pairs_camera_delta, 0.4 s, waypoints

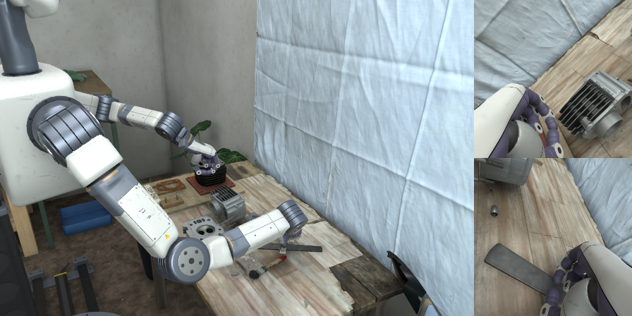R 143 280 1200, 1 89 46, 14 -46 88, 0, tips 18 37 103, 19 59 104, 6 44 71, -10 40 62, -21 39 57. L -102 57 1328, 4 89 45, -94 20 -29, 0, tips 17 -39 106, 20 -51 108, 7 -44 68, -10 -41 61, -21 -40 55. Base. Camera 764, 0 -91 -42

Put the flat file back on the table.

R: position x=+1 y=-13 z=-6 thumb thumb_x=-1 thumb_y=+2 thumb_z=+3 index index_x=+1 index_y=-6 index_z=+3 middle middle_x=+0 middle_y=+0 middle_z=+4 ring ring_x=+0 ring_y=+0 ring_z=+4 little little_x=+0 little_y=+0 little_z=+3 | L: position x=+0 y=+0 z=+0 grip=+1 thumb thumb_x=+0 thumb_y=-1 thumb_z=-1 index index_x=-1 index_y=+2 index_z=-1 middle middle_x=+0 middle_y=+0 middle_z=+0 ring ring_x=+0 ring_y=+0 ring_z=+0 little little_x=+0 little_y=+0 little_z=+0
